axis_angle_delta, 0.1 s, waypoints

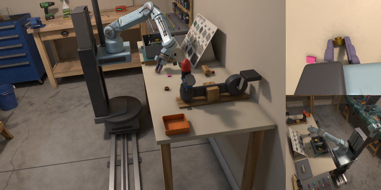R 363 -503 838, -46 -17 -87, -34 94 0, 24. Base. Camera 226 -1924 1539, 1 85 -52, 99 -7 -11

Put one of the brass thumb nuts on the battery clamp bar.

position: 0.0 0.0 2.0; rotation: 0.65 -0.63 0.42 0.4; gripper: 0.0
base: 0.0 0.0 0.0
